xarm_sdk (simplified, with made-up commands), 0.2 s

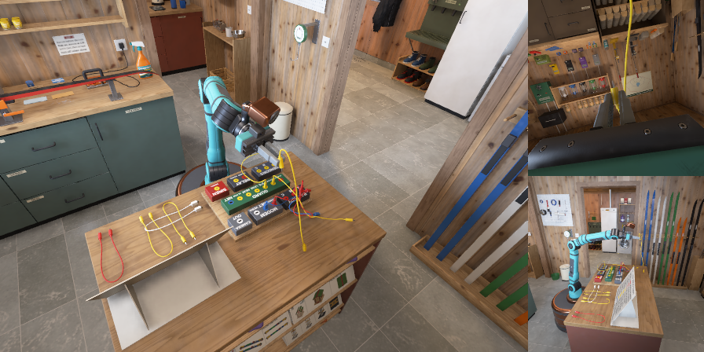R 873 128 496, 86 49 -16, -50 87 0, 12. Base. Camera 1442 -65 979, -71 20 -67, 23 97 4
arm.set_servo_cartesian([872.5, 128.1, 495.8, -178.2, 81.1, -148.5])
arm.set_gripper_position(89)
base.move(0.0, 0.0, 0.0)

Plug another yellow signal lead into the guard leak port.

arm.set_servo_cartesian([870.4, 127.7, 479.4, -178.2, 81.1, -148.5])
arm.set_gripper_position(0)
base.move(0.1, 0.1, 0.0)
